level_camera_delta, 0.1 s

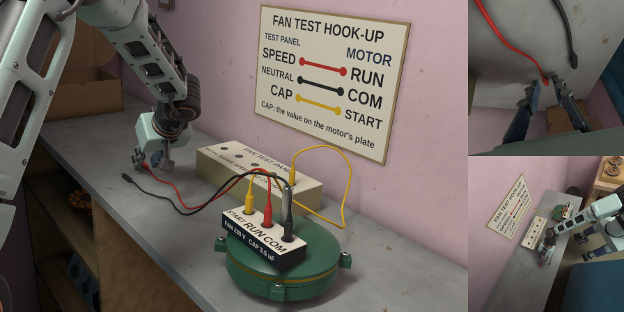R -179 405 949, -35 70 62, -87 0 -49, 30. Base. Camera 429, 2 38 93, 100 -5 0

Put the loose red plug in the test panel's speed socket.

R500504500499500499490 B500500500
